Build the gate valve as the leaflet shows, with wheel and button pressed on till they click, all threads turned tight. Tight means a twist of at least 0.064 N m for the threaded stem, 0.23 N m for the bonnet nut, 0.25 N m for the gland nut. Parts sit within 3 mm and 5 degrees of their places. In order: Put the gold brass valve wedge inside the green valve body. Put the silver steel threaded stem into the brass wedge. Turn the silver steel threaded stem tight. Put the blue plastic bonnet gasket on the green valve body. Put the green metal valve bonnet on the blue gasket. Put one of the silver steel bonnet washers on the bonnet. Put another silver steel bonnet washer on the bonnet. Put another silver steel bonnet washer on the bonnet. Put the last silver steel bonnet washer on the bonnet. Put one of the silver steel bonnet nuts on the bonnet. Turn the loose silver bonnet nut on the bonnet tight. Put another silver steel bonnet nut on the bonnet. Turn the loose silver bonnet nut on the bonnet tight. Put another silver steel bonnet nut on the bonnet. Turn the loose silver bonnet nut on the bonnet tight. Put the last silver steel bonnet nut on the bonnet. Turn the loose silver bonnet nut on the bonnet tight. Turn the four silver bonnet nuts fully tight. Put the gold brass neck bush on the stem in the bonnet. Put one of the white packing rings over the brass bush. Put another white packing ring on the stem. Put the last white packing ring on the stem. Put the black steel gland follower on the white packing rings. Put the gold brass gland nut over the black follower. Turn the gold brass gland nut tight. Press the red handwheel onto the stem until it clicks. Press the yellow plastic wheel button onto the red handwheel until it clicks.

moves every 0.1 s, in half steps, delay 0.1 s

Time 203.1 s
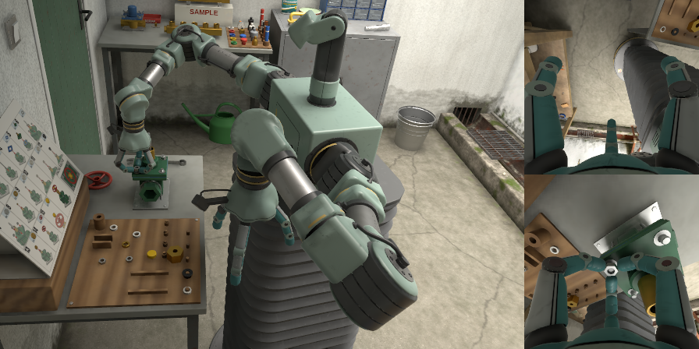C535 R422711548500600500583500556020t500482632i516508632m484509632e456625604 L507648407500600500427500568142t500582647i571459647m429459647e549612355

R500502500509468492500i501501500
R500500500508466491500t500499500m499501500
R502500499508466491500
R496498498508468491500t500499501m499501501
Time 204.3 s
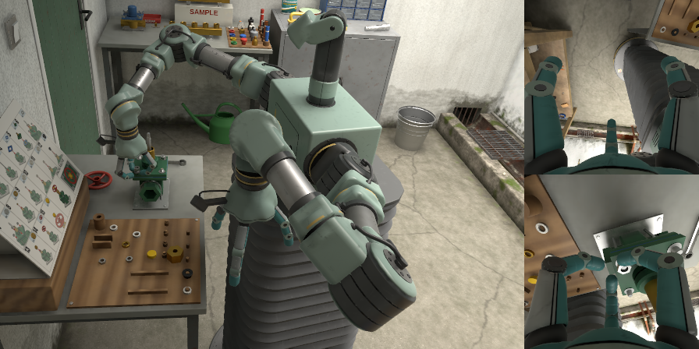C535 R423711544507599510561488579026t500481633i524502633m483510633e450623596 L507648406500600500427500568142t500582647i571459647m429459647e549612355

R473496545i490506498e509514516
R445502524i497502499e490506487
R447504491t500509496
R466504460t500506497i501499500
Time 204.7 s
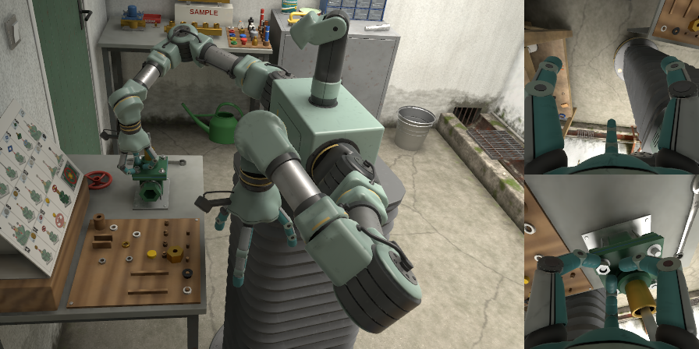C535 R420711551508599510561488578024t500479634i516511632m483510632e452625599 L508648406500600500427500568142t500582647i571459647m429459647e549612355

R503498445t500501499
R531494450m504494498
R553494479m504490497
R555496517m502494498
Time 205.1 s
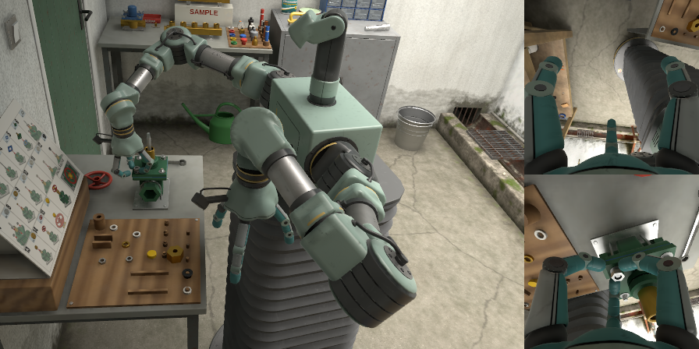C535 R421711544508599510561488578025t500481632i519509633m483512633e449625595 L507648407500600500427500568142t500582647i571459647m429459647e549612355

R539498549i495501499m500497500
R512500562i491503499m499499501
R473496545i491502498
R447500523i496501499
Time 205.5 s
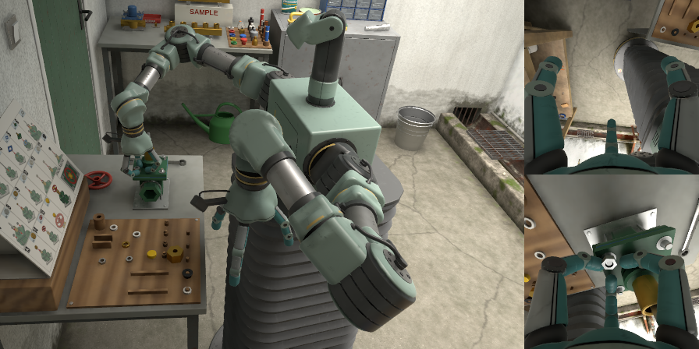C535 R426711550507599509560488579026t500475634i518509633m483509632e453625601 L508648406500600500427500568142t500582647i571459647m429459647e549612355

R447504491t500508497i499501499
R466502460t500506498i501500500
R503498445t500501500
R533496449m502492498
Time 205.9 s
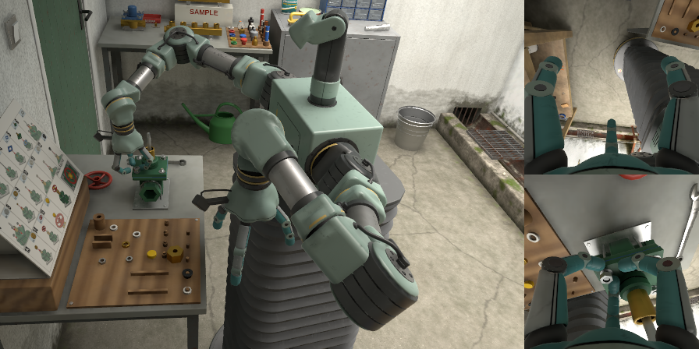C535 R418711549509599510561487578027t500482632i516510632m482520635e450625596 L507648407500600500427500569142t500582647i571459647m429459647e549612355

R552496478m502487496
R555496515t500499500
R537496550m500499499
R514498561i491503498m500501501
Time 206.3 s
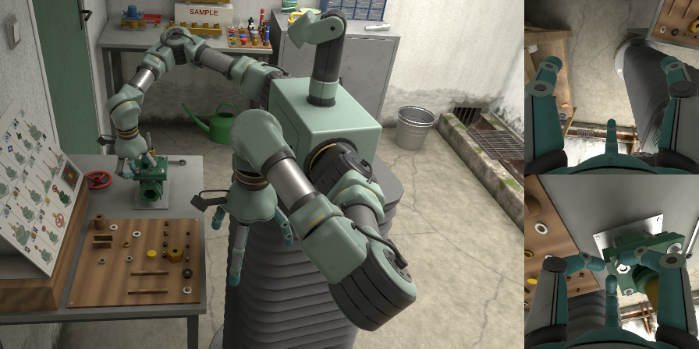C535 R424711545507599510561488578027t500481632i526506634m483508632e452625599 L507648406500600500427500568142t500582647i571459647m429459647e549612355

R473496545i491502497
R445500524i496501499
R445504492t500508497i499501500
R466502460t500506498e466494448
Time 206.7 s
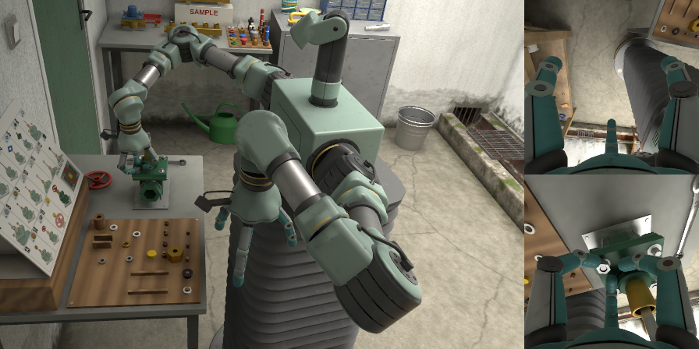C535 R422711551508599510561488578025t500477634i516510632m483510633e453625601 L509648406500600500427500568142t500582647i571459647m429459647e549612355

R503498445t500501499
R533496449t500499500
R552494478i501500500m502487497
R555496517m502494498
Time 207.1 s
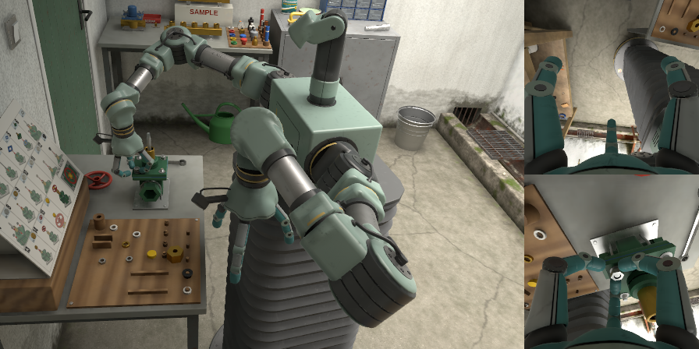C535 R420711545508599509561488578025t500481632i516510632m482514634e449625595 L507648407500600500427500568142t500582647i571459647m429459647e549612355

R537498550i495501499m501499499
R516500557i490506498
R489496525i490503497
R475500496t500505498i497501499
